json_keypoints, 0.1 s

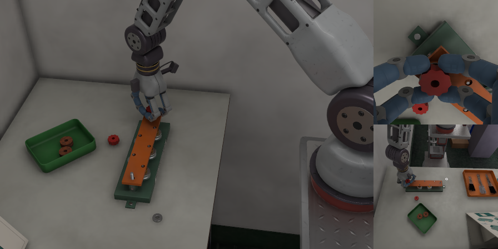R 713 -285 69, 0 1 -100, -73 69 1, 7, tips 18 -13 130, 18 10 130, -18 9 130, -18 -10 130. Base. Camera 441 735 972, 13 -73 -67, -99 -16 -2
{"arm": {"points": [713.6, -286.2, 189.1, 723.2, -294.8, 69.0, 703.5, -276.2, 69.1], "thumb": [18.2, -12.7, 130.1], "index": [18.4, 10.4, 130.4], "middle": [-18.4, 8.6, 129.5], "ring": [-18.4, -9.5, 129.9]}, "base": [0.0, 0.0, 0.000]}

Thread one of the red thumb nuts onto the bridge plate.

{"arm": {"points": [713.9, -286.0, 185.1, 720.9, -292.2, 65.1, 706.3, -278.4, 65.2], "thumb": [18.2, -7.0, 126.7], "index": [18.4, 0.3, 125.0], "middle": [-18.4, 0.6, 125.3], "ring": [-18.4, -0.4, 124.6]}, "base": [0.1, 0.0, 0.000]}
